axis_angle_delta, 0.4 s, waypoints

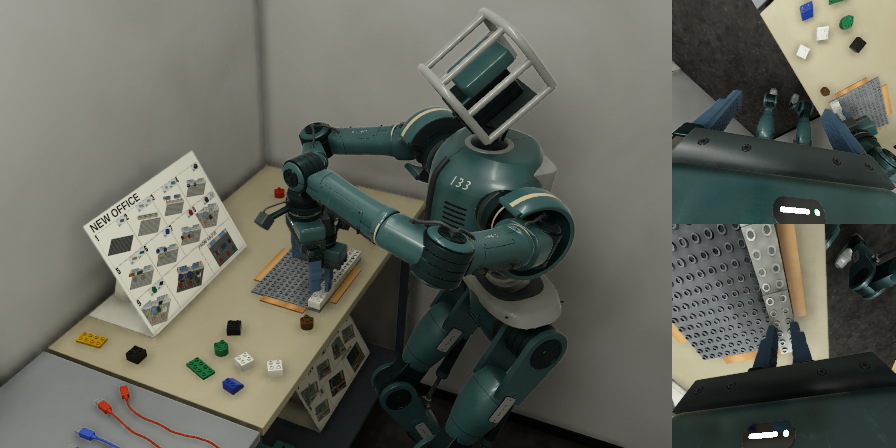R 353 -148 50, 0 0 -100, -73 69 0, 19. L 468 111 297, 0 0 -100, 0 -100 0, 110. Base. Camera 780 1214 1103, -27 -81 -52, -95 32 1

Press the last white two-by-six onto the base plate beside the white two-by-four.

right position: 0.0 0.0 -0.5; rotation: 0.24 0.02 0.97 0.1; gripper: 1.3
